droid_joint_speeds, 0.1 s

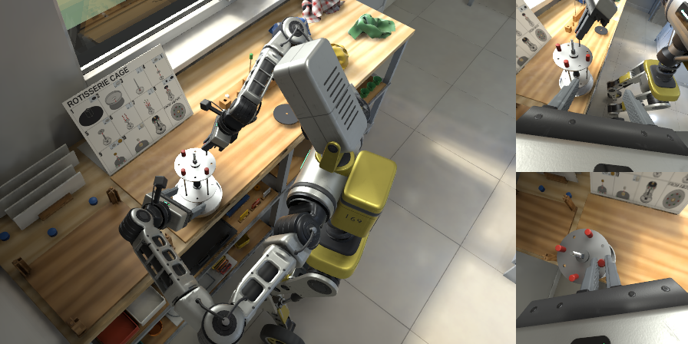R joints 122 17 -103 115 -95 71 -95, 416 18 265, 50 12 -86, 26 -97 1, 12. L joints 129 81 -119 108 151 -79 107, 351 237 312, -10 -81 -57, -99 13 0, 80. Torso joints 407. Base. Camera -8 722 1276, 19 -55 -81, -91 -42 7

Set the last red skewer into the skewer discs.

[-0.11, -0.04, -0.10, 0.08, -0.20, -0.06, 0.16, 1.00, 0.00, 0.00, 0.00, 0.00, 0.00, 0.00, 0.00, 0.27, 0.000, 0.000, 0.000, 0.00]
